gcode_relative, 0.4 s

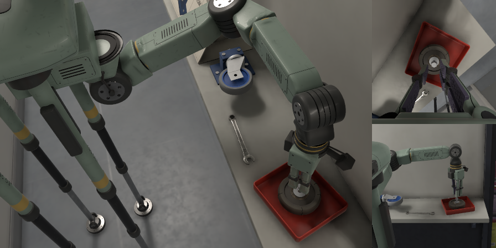R 596 -399 99, 0 0 -100, -76 -65 0, 26. Camera 333 -761 863, 5 62 -78, 96 -25 -13

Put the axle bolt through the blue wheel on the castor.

G91 G1 X1.0 Y0.5 Z-22.6
